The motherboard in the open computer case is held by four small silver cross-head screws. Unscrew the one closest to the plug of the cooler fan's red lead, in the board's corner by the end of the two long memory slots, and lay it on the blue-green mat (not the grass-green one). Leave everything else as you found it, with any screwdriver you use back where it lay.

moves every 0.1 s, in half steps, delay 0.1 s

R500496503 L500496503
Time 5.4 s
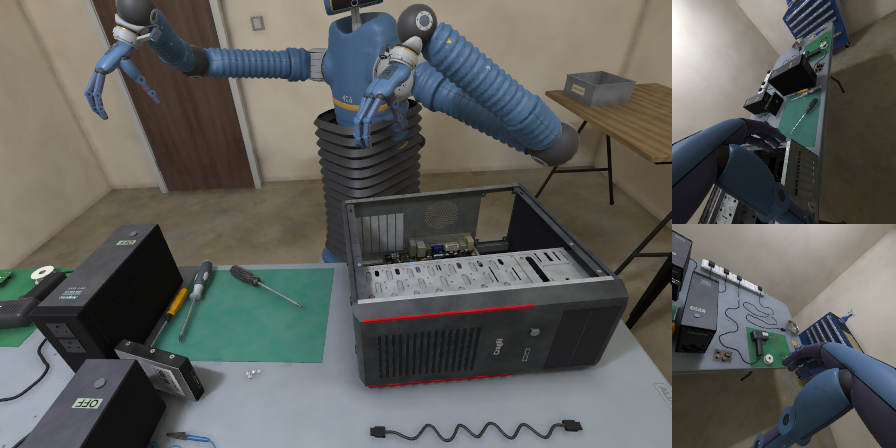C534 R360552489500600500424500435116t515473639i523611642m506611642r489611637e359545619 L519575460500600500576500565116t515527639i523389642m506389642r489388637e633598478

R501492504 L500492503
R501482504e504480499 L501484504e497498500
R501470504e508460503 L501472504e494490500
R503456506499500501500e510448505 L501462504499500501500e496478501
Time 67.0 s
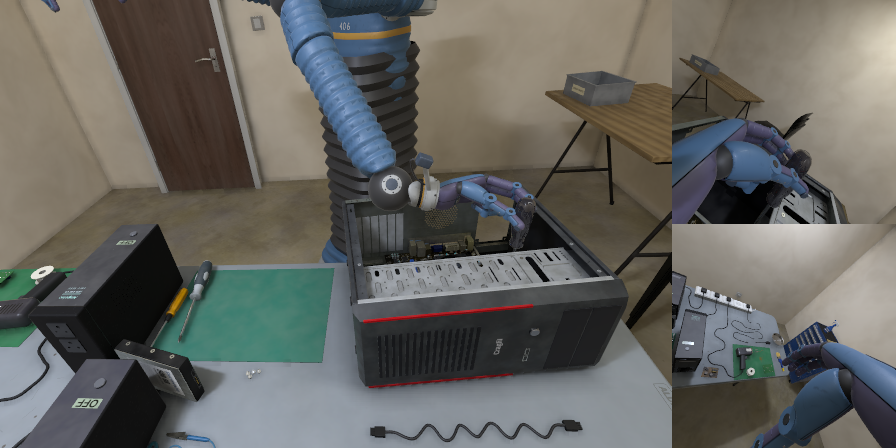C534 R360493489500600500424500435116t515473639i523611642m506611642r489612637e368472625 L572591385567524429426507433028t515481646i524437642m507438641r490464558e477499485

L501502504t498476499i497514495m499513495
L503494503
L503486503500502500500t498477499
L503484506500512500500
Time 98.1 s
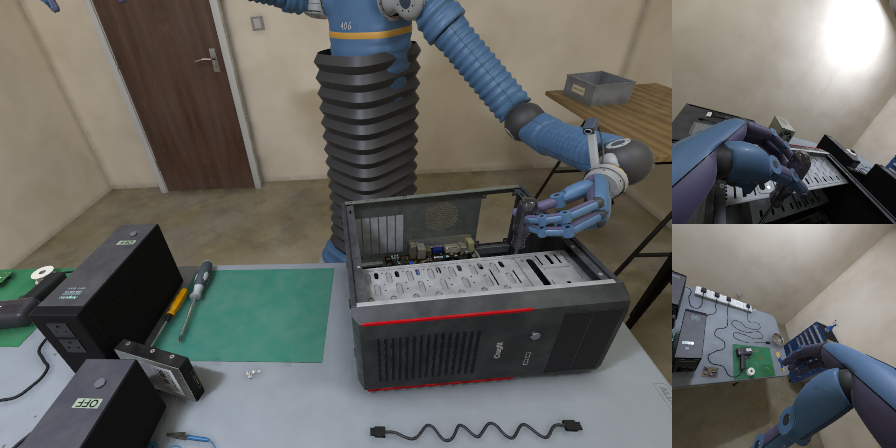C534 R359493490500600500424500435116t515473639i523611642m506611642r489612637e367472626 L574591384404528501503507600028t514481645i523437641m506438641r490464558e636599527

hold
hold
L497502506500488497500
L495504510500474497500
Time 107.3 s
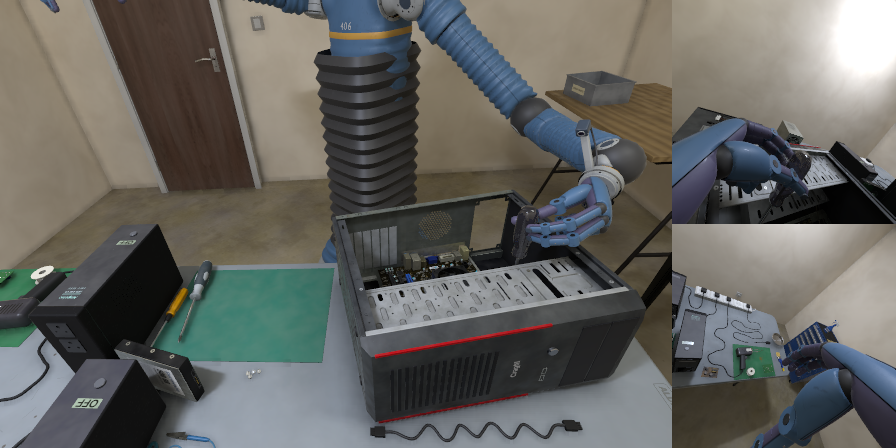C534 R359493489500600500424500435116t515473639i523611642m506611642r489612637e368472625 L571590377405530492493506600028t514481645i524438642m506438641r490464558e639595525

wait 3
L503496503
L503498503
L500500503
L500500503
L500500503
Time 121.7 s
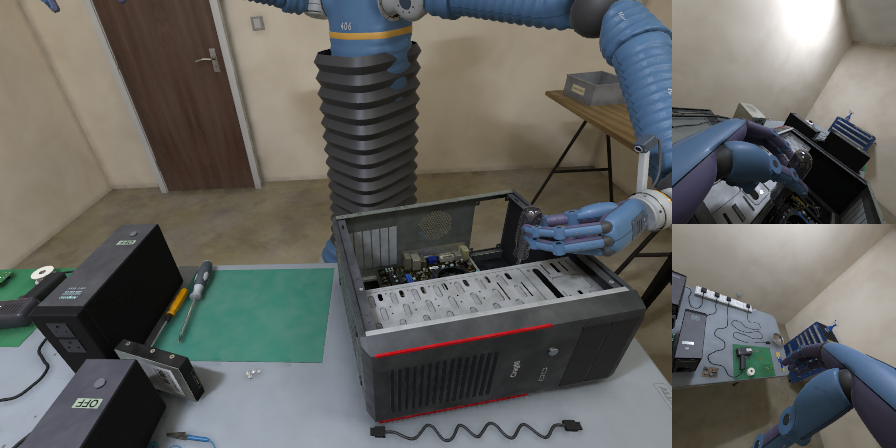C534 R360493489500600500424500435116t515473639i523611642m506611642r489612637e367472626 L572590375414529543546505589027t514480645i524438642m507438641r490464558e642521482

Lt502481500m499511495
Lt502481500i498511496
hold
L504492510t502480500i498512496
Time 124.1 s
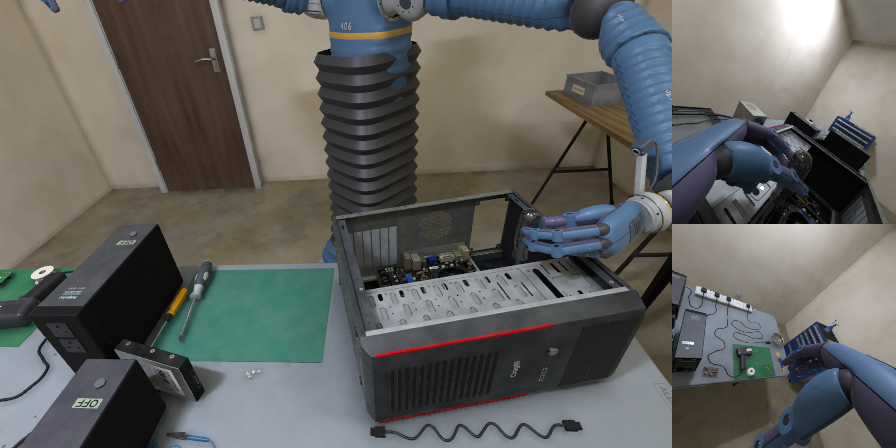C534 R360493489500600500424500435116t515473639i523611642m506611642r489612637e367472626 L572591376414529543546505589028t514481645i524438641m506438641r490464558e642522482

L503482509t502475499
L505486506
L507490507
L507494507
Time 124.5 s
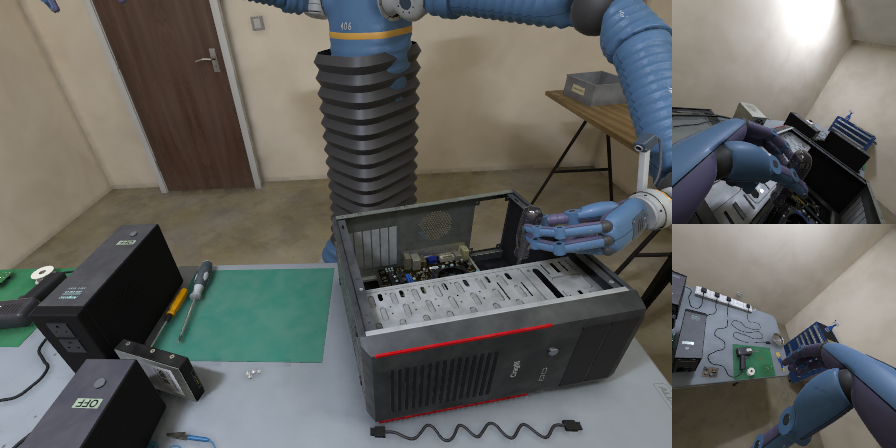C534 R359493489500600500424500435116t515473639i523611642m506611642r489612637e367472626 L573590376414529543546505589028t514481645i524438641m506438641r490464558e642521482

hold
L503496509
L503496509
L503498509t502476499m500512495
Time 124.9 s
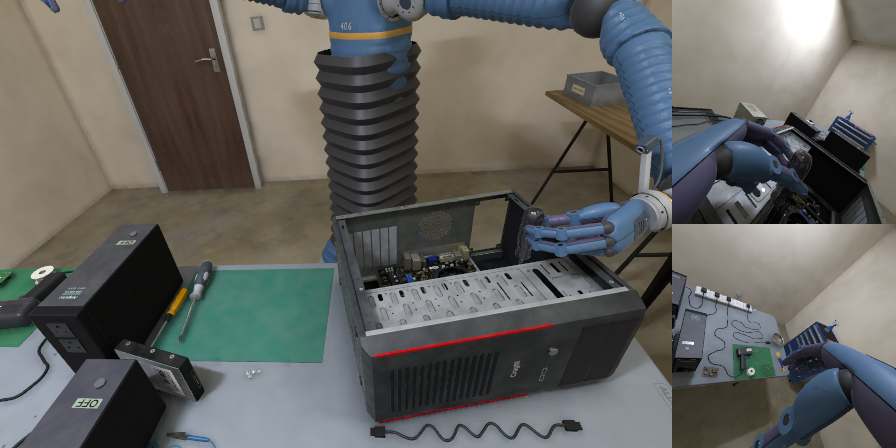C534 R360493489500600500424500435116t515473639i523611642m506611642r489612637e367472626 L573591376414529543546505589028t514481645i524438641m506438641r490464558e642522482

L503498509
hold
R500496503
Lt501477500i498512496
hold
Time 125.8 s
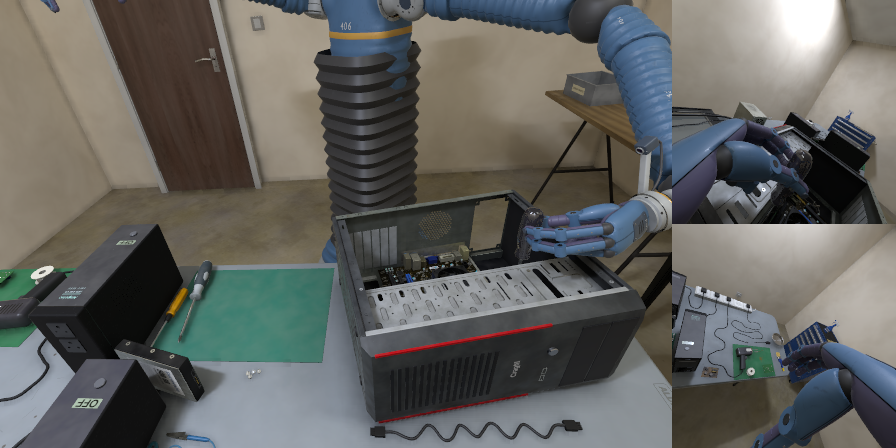C534 R359493489500600500424500435116t515473639i523611642m506611642r489612637e367472626 L573591376415529543546505589028t515481645i524438642m506438641r490464558e643527484

Lt501476499i498513495m500512495e505552514
Lt501478500e504554516
Lt501480500i498512496m499511496e501556513
Lt501481500i498511496e498554513
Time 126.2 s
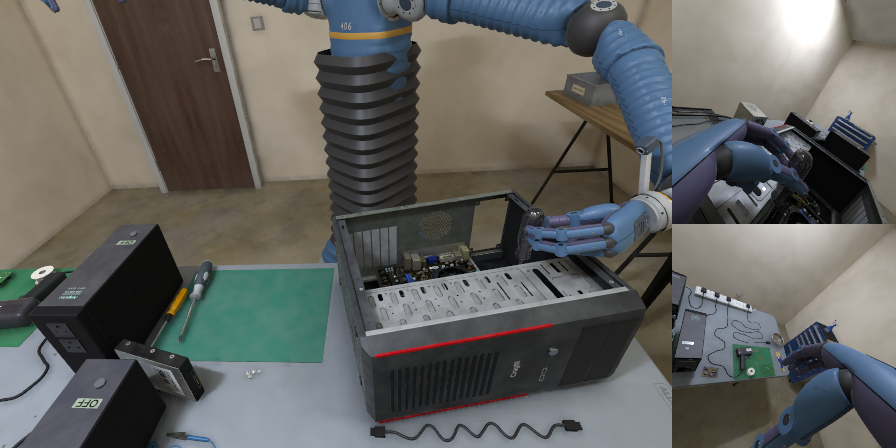C534 R360493489500600500424500435116t515473639i523611642m506611642r489612637e368472626 L574591376415529543546505589028t515481645i524438642m507438641r490464558e645534487

L500498511499492499500e512540522
L498500513499486499500e522518526
L501502516500482497500e529508531
L500502514500478497500e532510534
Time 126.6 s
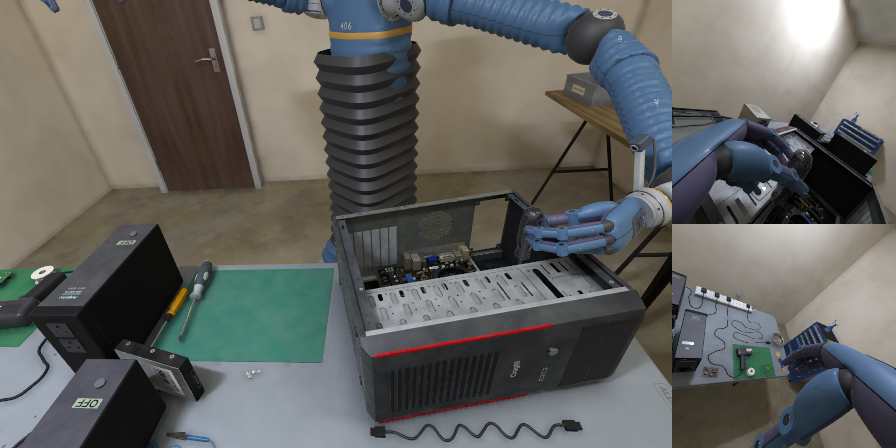C534 R359493489500600500424500435116t515473639i523611642m506611642r489612637e367472626 L573591376412531535539505592028t515481645i524437642m506438642r490464558e650538493

L499502517500474497500
L500502514500470497500
L500502514500468500500
L500502514500468500500
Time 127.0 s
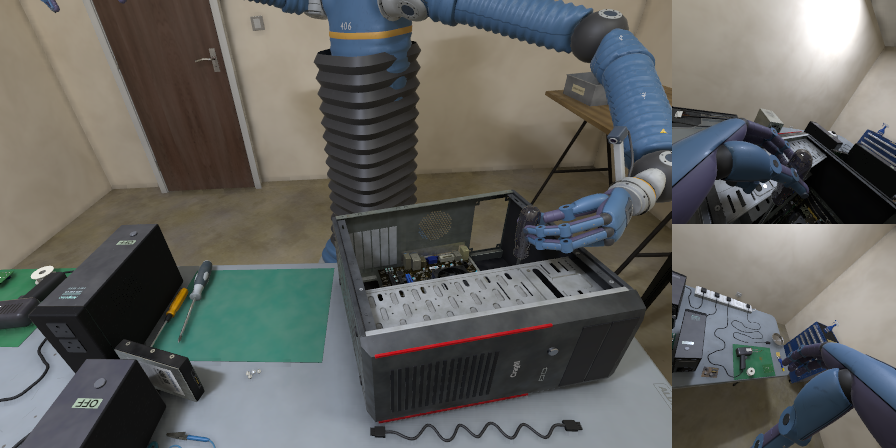C534 R359493490500600500424500435116t515473639i523611642m506611642r489612637e368472625 L572591377407532516519506598028t515481645i524437642m506438642r490464558e659540503

L498502516500460497500
L494502517502444496500
L492500521501430499500
L494500522500424500500t499480499m500511495e520566571
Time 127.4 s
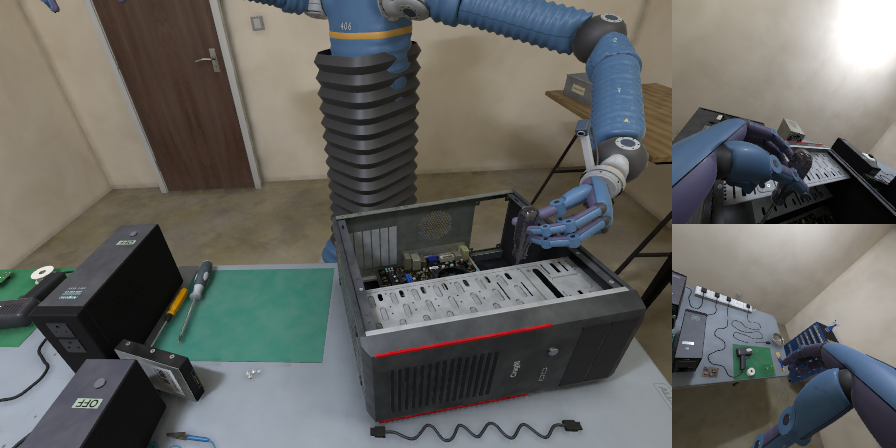C534 R360493489500600500424500435116t515473639i523611642m506611642r489612637e368472625 L572591377408533480481506598028t515481645i524437642m506438642r490464558e668545518

L494502520501424501500e494608563
L491502517501424501500e463638551
L487504515501424501500t500481500e437646532
L485504514500424500500t500483501i498510497m499510496e416636507
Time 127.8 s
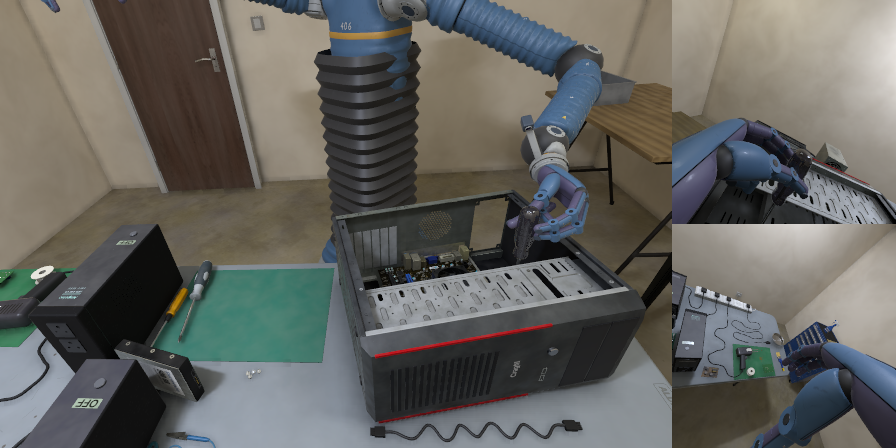C534 R360493489500600500424500435116t515473639i523611642m506611642r489612637e368472625 L572591378432533434432506573028t515481645i524437642m507438642r490464558e663569529

L483504511500426500500t500485501m499509496e406620484
L484504509499428501500t499485500e396602466
L484504507499430501500t499480499i498512496m500511495e388586454
L484504504501432501500t499476499i498513495m500512495e380574445
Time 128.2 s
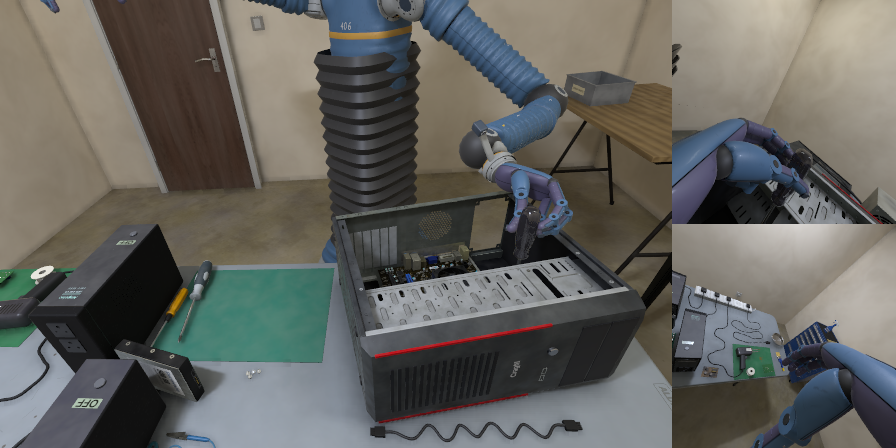C534 R359493489500600500424500435116t515473639i523611642m506611642r489612637e368472625 L571591378474531409405506529028t516481645i523437642m506438641r490464558e643591524

L484502504501432501500e373562438
L486502502500440500500t499478499e371558448
L487502501501452499500t498479499m499511495e376556468
L491502503503470500500t498480500i498512496e409542484
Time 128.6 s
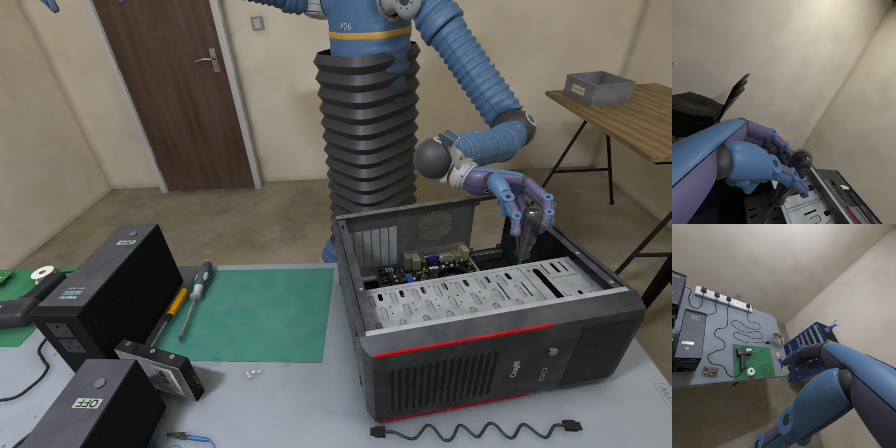C534 R359493489500600501424500435116t515473639i523611642m506611642r489612637e368472625 L571591378514531406401506488028t516481645i523437642m507438641r490464558e618603515

L496502504t498481500m499510496
L500502503500496500500t499483500i499511496
hold
Lt499482500
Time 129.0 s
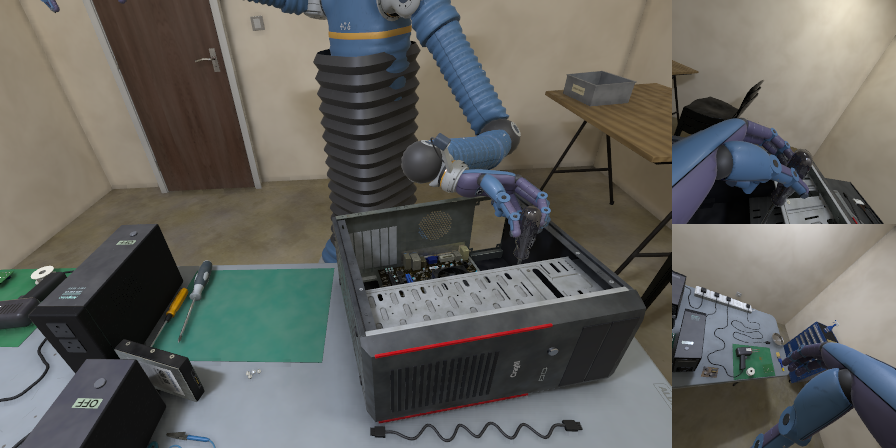C534 R359493490500600500424500435116t515473639i523611642m506611642r489612637e368472625 L571591378519531407402505482028t515481645i524437642m506438641r490464558e612605514

L500498503
R500498503 L498488504t498482500e484510504
L500484503500508500500e494510511
L504484504500520500500e523500519
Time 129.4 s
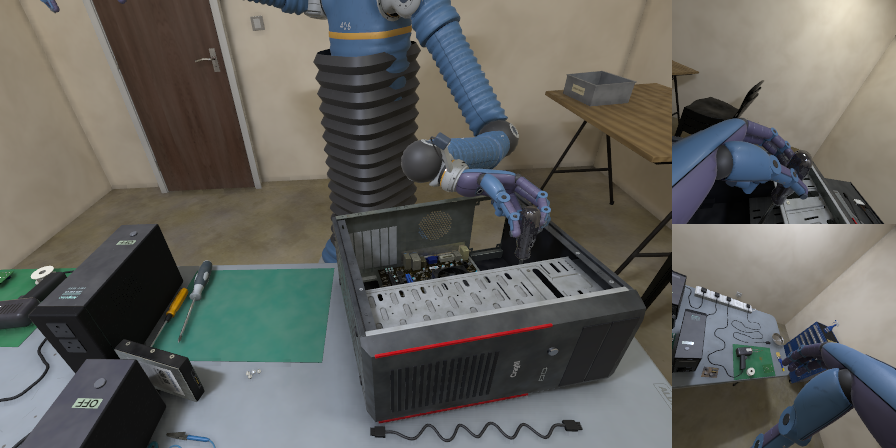C534 R359493489500600501424500435116t515473639i523611642m506611642r489612637e368472625 L571590377517532407401505484028t513481645i524438641m506438642r490464558e612607515

L510490505500538500500t502481500e570486533
L514492506499556501500e607468550
R503496506 L515494505499568501500e628450558
L516492502499574499500e630432554
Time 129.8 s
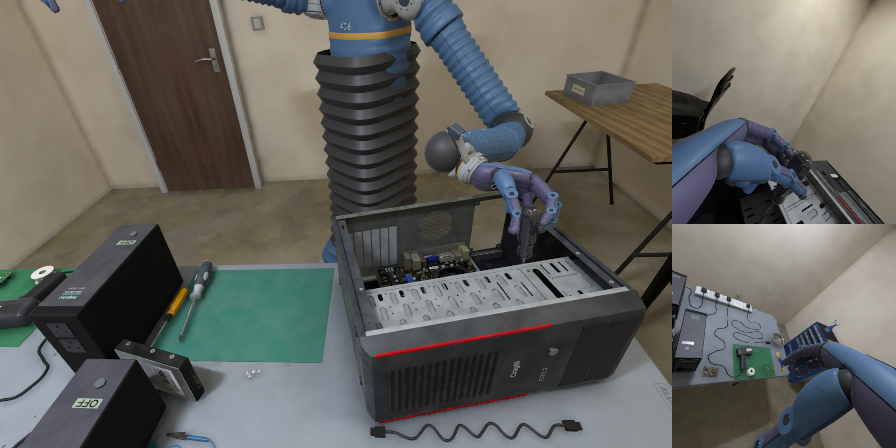C534 R360493490500600500424500435116t515473639i523611642m506611642r489612637e368472626 L571589378482532407402505520028t513481645i524438641m506438642r490464558e632600525

L513496499499574499500t503481500e623418543
L511494498500574500500e615402529
R497498503 L511492498500572500500e603386510
L513492496499570501500e589372490
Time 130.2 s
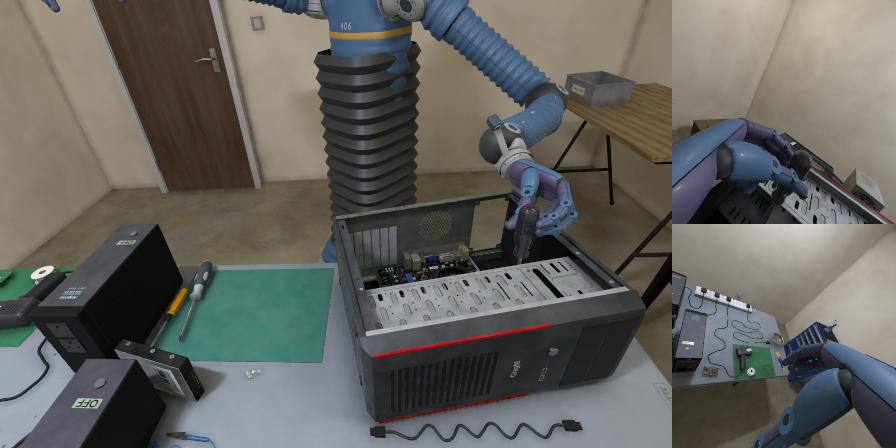C534 R360493489500600500424500435116t515473639i523611642m506611642r489612637e368472625 L571589378438532429426506567028t514481645i524438641m506438642r490464558e656581532

L511494495499566501500e573356467
L512494492500564500500e554348446
L510492490500566500500
L510492488500568500500
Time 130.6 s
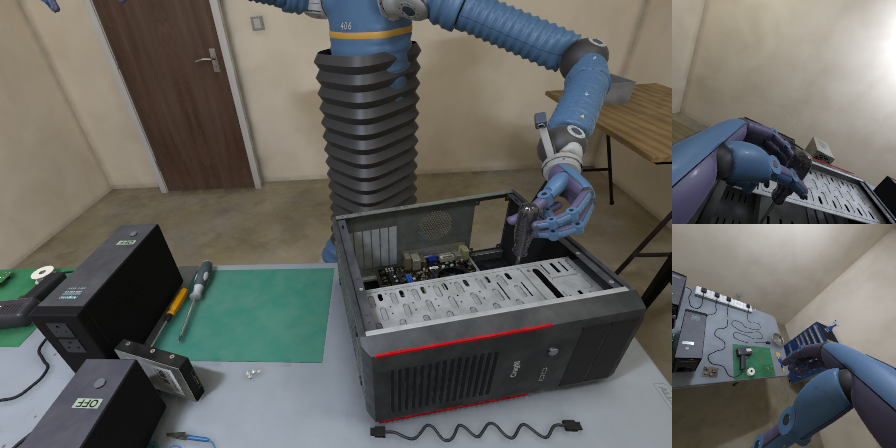C534 R360493489500600500424500435116t515473639i523611642m506611642r489612637e367472625 L572589378412532466466506594028t514481645i524438641m506438642r490464558e669550523

L509494486500570500500e473384399
L505496487500572500500e445428392
L503498489500570500500e426456389
L503496492500556500500t503481500e425470403
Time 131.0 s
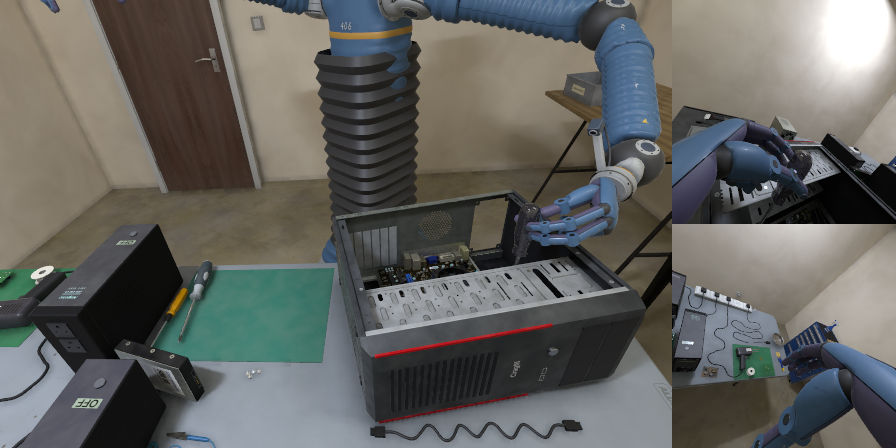C534 R359493489500600500424500435116t515473639i523611642m506611642r489612637e367472626 L572590377406531514517506598028t514481645i524438641m506438642r490464558e660532502

L504494496500538500500e439476429
L503490503500518500500
hold
R501494507 L500494508
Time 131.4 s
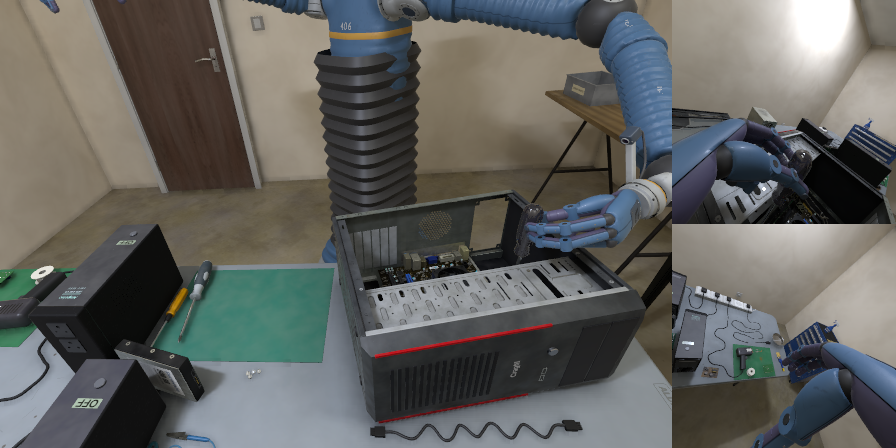C534 R360493489500600500424500435116t515473639i523611642m506611642r489612637e367472626 L573590377410531530533505594028t515481645i524438641m506438642r490464558e654529494

hold
hold
hold
R500498503
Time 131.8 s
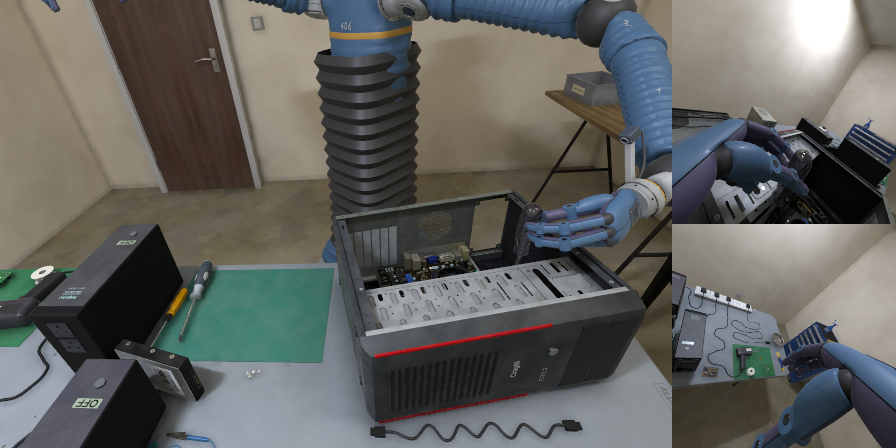C534 R359493489500600500424500435116t515473639i523611642m506611642r489612637e367472626 L573590377410531530533505594028t515481645i524438641m506438642r490464558e653529493

L500494506
L498494504
hold
hold
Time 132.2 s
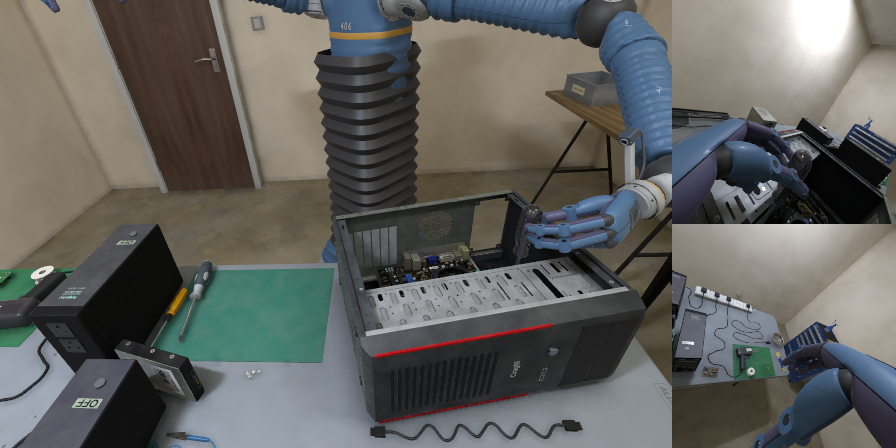C534 R359493489500600500424500435116t515473639i523611642m506611642r489612637e367472626 L573590376410531530533505594028t515481645i524438641m506438642r490464558e653529493

hold
L503494506
L505494506
L507494504
L507494504
L504496504
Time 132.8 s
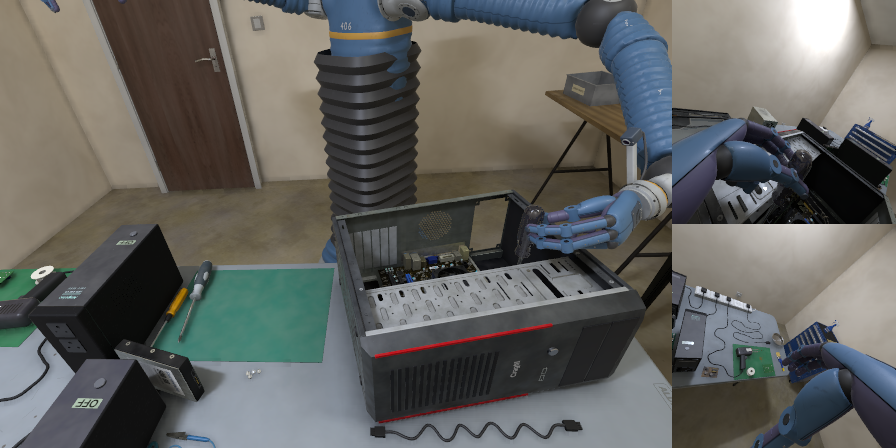C534 R360493489500600500424500435116t515473639i523611642m506611642r489612637e367472626 L574590376410531530533505594028t515481645i524438641m506438642r490464558e653529493

L501498507
L500498508
L500498508
L500496506
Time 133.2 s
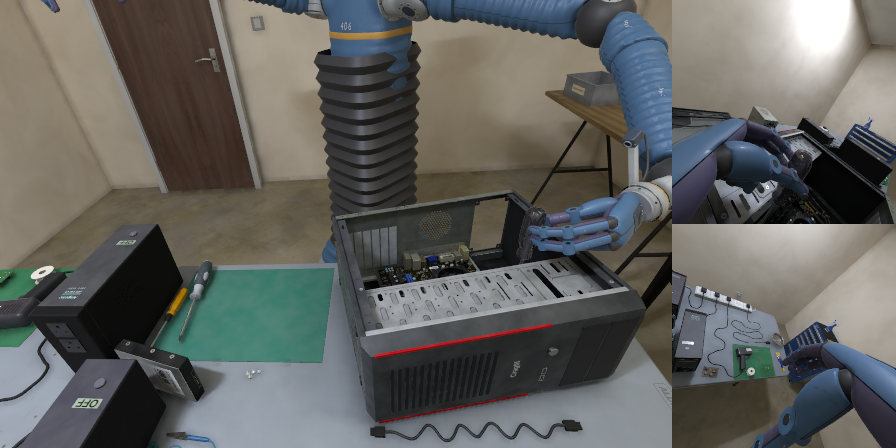C534 R359493489500600500424500435116t515473639i523611642m506611642r489612637e367472626 L574591376410531530533505594028t515481645i524438641m506438642r490464558e652529492

hold
hold
hold
L497498511500488497500
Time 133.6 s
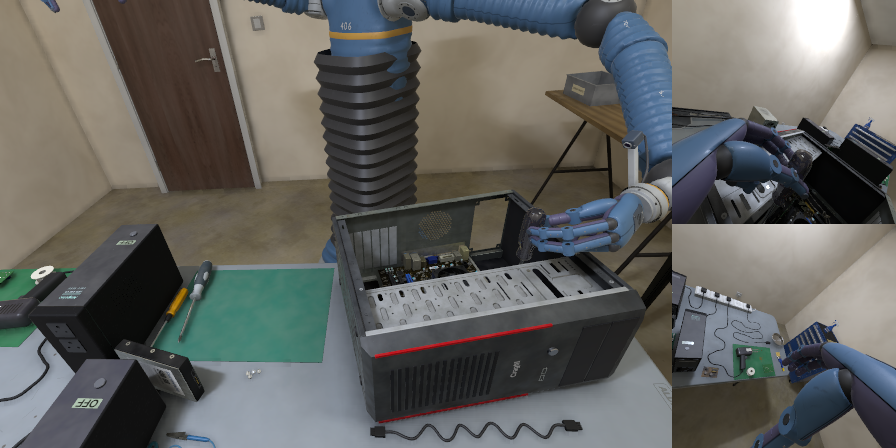C534 R359493489500600500424500435116t515473639i523611642m506611642r489612637e367472626 L574591376410531530533505594028t515481645i524438641m506438642r490464558e652529492

L494500517499474496500
L494500522499454496500
L494498522500436494500
R500496503 L494498522500428494500
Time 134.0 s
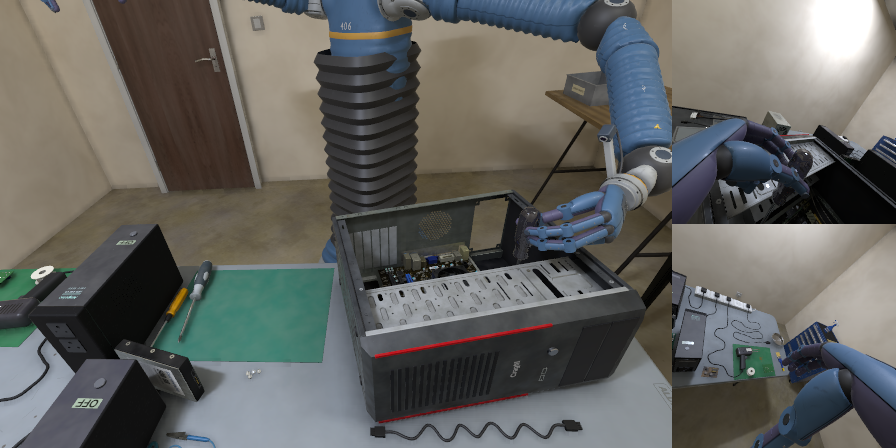C534 R359493490500600500424500435116t515473639i523611642m506611642r489612637e367472626 L572591377406535501503505600028t516481645i524438641m506438641r490464558e664535508

L491498520502426496500
L491500517500428500500
L492500515500430503500e485638566
L491500514500430503500e459650550
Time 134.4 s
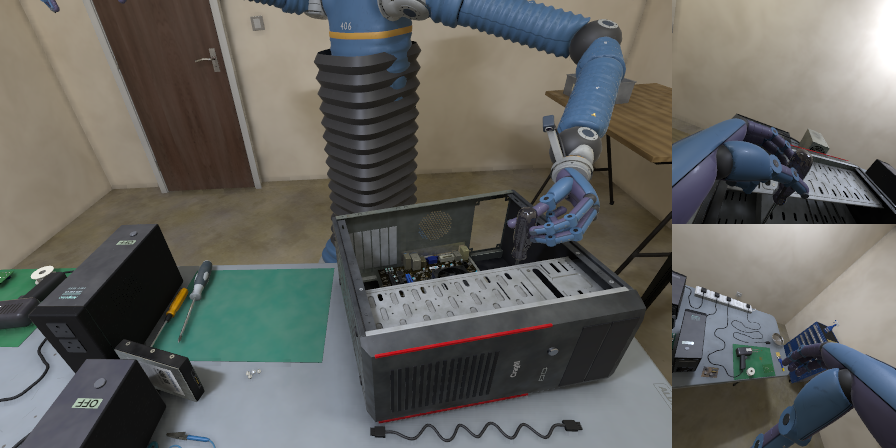C534 R359493489500600500424500435116t515473639i523611642m506611642r489612637e368472625 L572591377419535454453506588028t516481645i524438641m506438641r490464558e668554525

L488502514498430504500e438646531
L485502514497430503500e419638510
L486502511497428503500e403626490
L484502509497428503500t499481500i497511496m500510495e391610471
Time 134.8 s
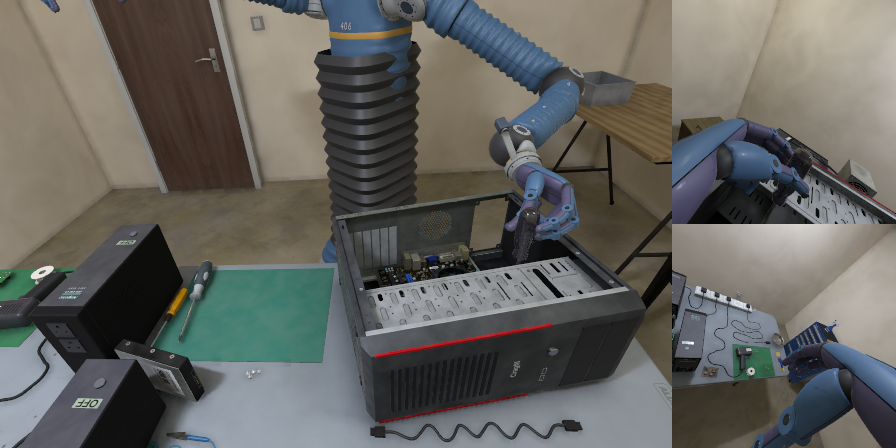C534 R359493490500600500424500435116t515473639i523611642m506611642r489612637e368472625 L571591378451533419416506553028t516481645i524438641m506438641r490464558e653582528

R501496501 L484502507497428503500e382592457
L484502504497430503500e373578447
R503496503 L483502502499430501500t499478499i498512496m499511495e365564438
L484500501500438500500e367556446
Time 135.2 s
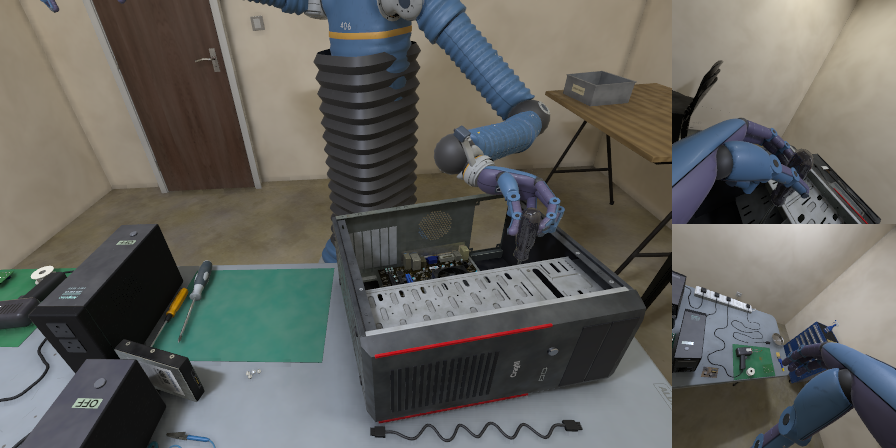C534 R359493489500600500424500435116t515473639i523611642m506611642r489612637e368472625 L571591377497530405400505505028t516481645i523437641m507438641r490464558e629599519

L487500501500454500500t499477499e376554468
L493500501500472500500t499478500e410542486
L497500503t499480500
L500500503500496500500t499482500i499511496
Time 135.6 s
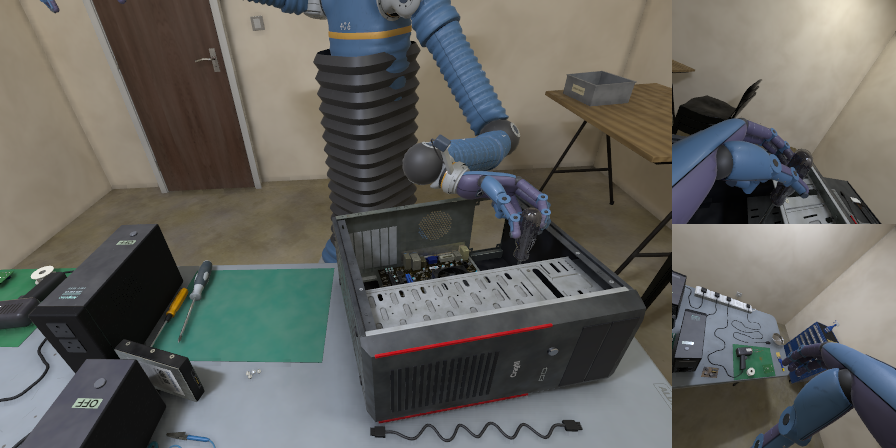C534 R359493489500600500424500435116t515473639i523611642m506611642r489612637e368472625 L571591377518530406402505483028t515481645i523437642m506438641r490464558e612606515

hold
Lm500510496
L499496501
R500498503 L499486501t498482500e480510502
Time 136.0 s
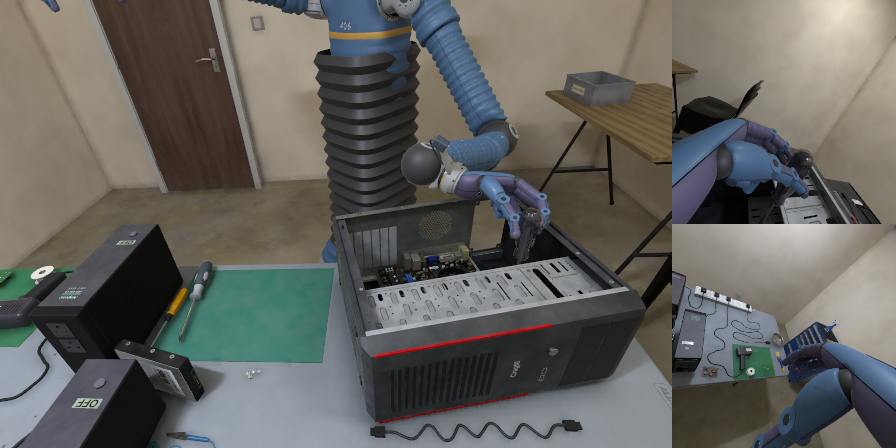C534 R359493489500600500424500435116t515473639i523611642m506611642r489612637e368472625 L570591377519530407402505482028t515481645i524437642m507438641r490464558e611607514

L500482503500508500500e483520516
L504482504500522500500t499483500e510514529
L510490505500540500500t502482500i498510497e549508550
L515492505499560501500
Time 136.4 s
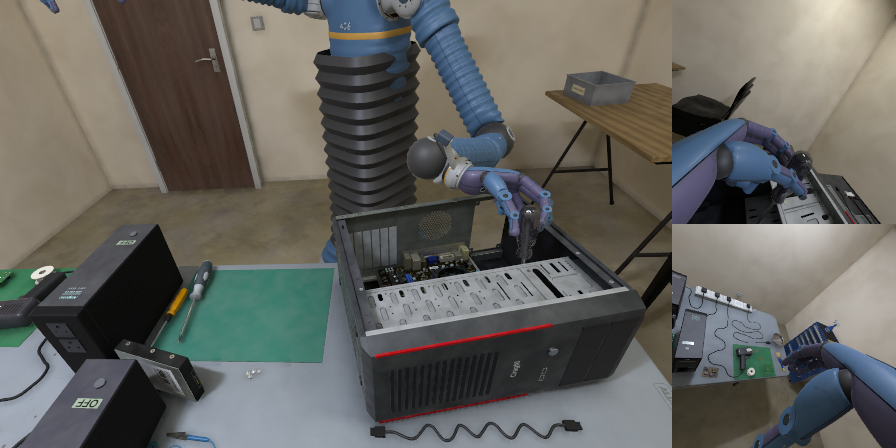C534 R359493489500600500424500435116t515473639i523611642m506611642r489612637e368472625 L571589377504531405400505497028t513481645i524438641m507438641r490464558e614609521

L517494503499572501500e628458563
R503496503 L516494502499576499500e641430551
L514494500499574499500e635412535
R499500501 L513496499499570501500e624396518
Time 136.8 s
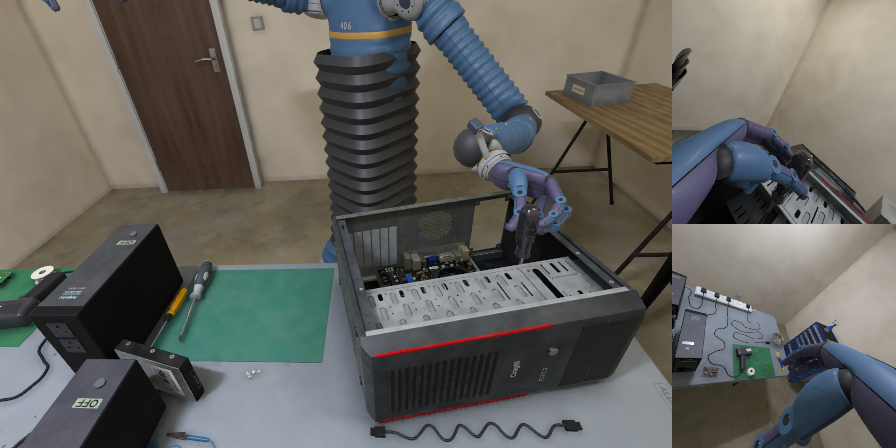C534 R360493490500600500424500435116t515473639i523611642m506611642r489612637e368472625 L571589377456531416413506548028t513481645i523438642m507438641r490464558e642597532

L511494495499568501500e613380501
L511492495500566500500t502483501i499509497m499510496e598366482
L514492495500562500500e582354464
L514492492500558500500e562346447
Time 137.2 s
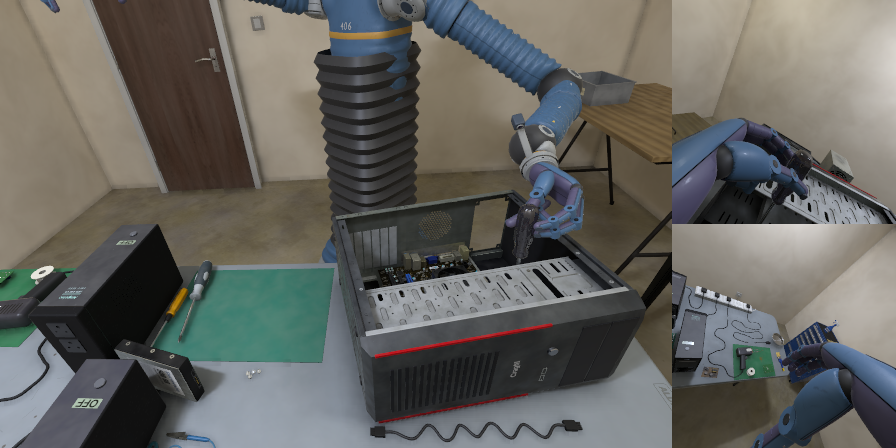C534 R360493489500600500424500435116t515473639i523611642m506611642r489612637e368472625 L571589377422531445444506583028t514481645i523438642m506438641r490464558e663570530

L513494491500558500500t502480500i498511496m500511495
L512494489500558500500t503475499i498513495m500513494
L509494489500562500500t503472498i498514494m499514493e487382410
L507496487500568500500i498514495e458420400
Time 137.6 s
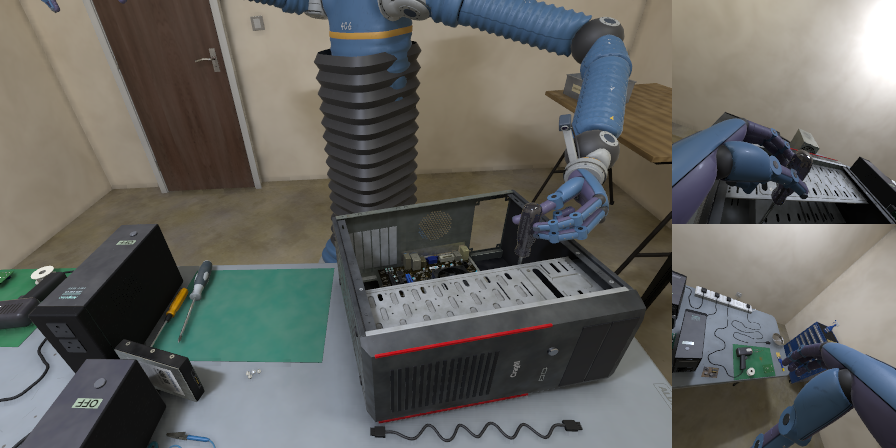C534 R360493489500600500424500435116t515473639i523611642m506611642r489612637e368472625 L573589377406530483484506599027t514481645i523438642m507438641r490464558e668540515

L507500490501568499500t502473499m499514494e438444393
L504496493500554500500t502475499i498513495m500513494e436458406
L503494497500538500500t502478500m500512495
L503492500500520500500t502479500i499512496
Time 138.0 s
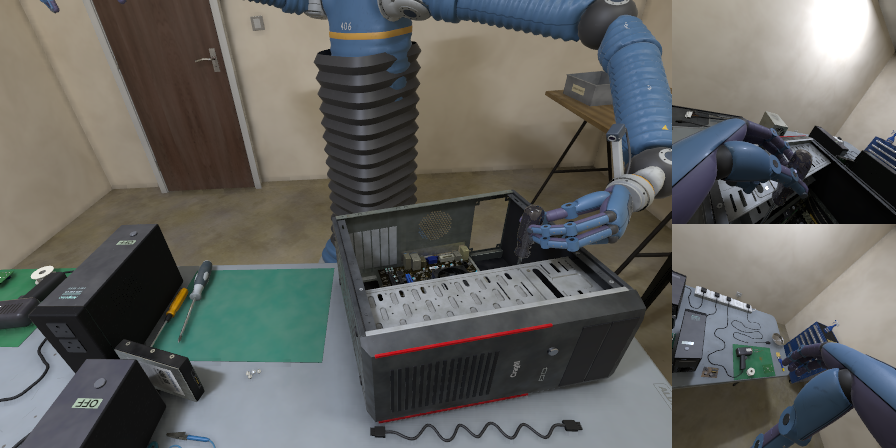C534 R360493489500600501424500435116t515473639i523611642m506611642r489612637e367473626 L574590376407530522524505597027t514480645i523438642m506438641r490464558e657530498

Lt502480500m500511495
L501492507t502478499
Lt502476499i498513496m499512495
Li498513495
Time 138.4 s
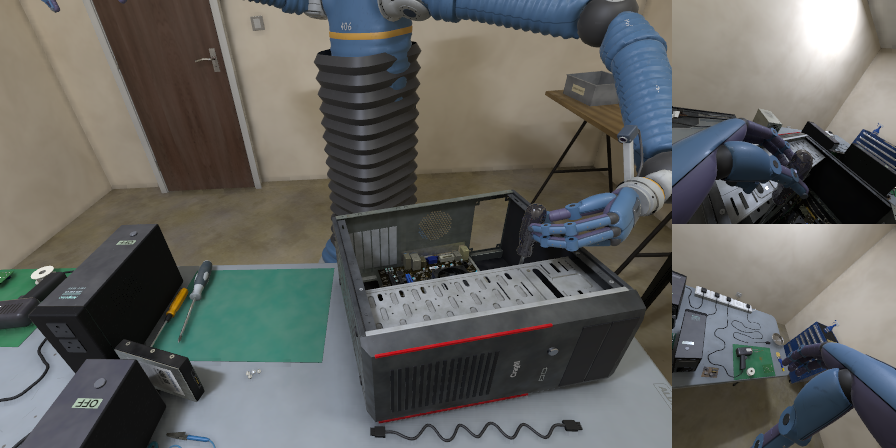C534 R360493490500600500424500435116t515473639i523611642m506611642r489612637e367472626 L574590376408531524527505596028t514481645i523438642m507438641r490464558e656529496

L501496504t502477499i498512495
L501498504t502478500
L503498506
L501498507
